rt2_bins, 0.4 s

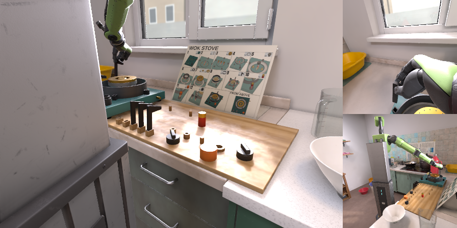R 329 -770 1003, 61 -19 -77, -22 -97 7, 3, tips 16 37 124, 23 55 126, 6 55 125, -10 43 56. Base. Camera -327 76 1097, 37 -86 -35, -92 -39 -2

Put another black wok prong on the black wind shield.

0 136 132 115 133 143 75 255 128 128 128 128 128 128 128 128 128 128 128 128 128 128 128
